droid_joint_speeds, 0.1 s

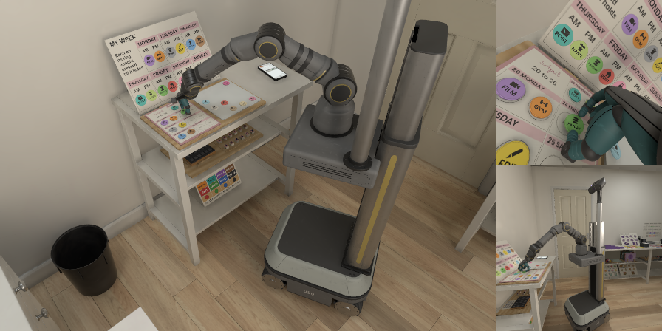R joints -20 51 -11 78 141 -34 -97, 625 53 27, 0 0 -100, 78 -62 0, 15, tips 14 19 91, 15 56 91, 6 37 54. Torso joints 502. Base. Camera -86 1085 877, 29 -67 -68, -92 -39 -1

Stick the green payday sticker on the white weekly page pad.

[0.00, 0.00, 0.01, -0.02, 0.00, -0.02, 0.00, 0.85, 0.000, 0.000, 0.000, 0.000, 0.000, 0.000, 0.000, 0.000, 0.000, 0.000, 0.000, 0.000, 0.00]
